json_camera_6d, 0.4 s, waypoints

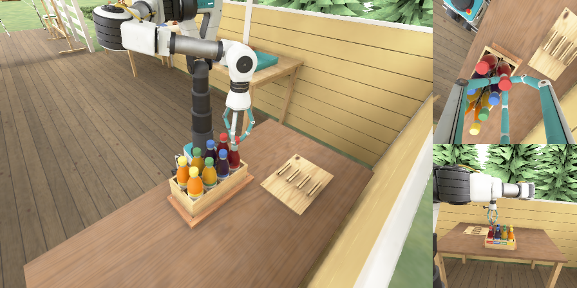R 74 -17 763, 0 77 64, 67 47 -57, 25, tips 0 -18 198, 16 10 199, -16 10 199. Base. Camera 721, 2 -76 -66
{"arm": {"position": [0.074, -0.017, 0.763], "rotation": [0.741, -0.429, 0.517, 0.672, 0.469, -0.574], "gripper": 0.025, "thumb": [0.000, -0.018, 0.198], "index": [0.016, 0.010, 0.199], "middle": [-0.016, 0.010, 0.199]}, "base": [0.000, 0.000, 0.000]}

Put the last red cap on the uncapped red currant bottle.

{"arm": {"position": [0.072, -0.010, 0.768], "rotation": [0.741, -0.437, 0.510, 0.672, 0.469, -0.574], "gripper": 0.010, "thumb": [0.000, 0.000, 0.192], "index": [-0.011, -0.005, 0.187], "middle": [0.010, -0.005, 0.187]}, "base": [0.000, 0.000, 0.000]}
